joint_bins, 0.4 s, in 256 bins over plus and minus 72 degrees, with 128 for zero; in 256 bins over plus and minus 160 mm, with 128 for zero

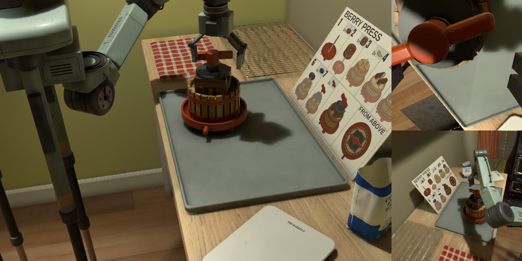R joints -50 119 58 106 -128 -108 54, 587 -91 218, 1 0 -100, 82 -57 1, 120. Torso joints 602. Base. Camera 246 -1202 772, 20 81 -56, 96 -26 -4

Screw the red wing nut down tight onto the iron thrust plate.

120 124 125 130 129 124 134 255 127 128 128 128
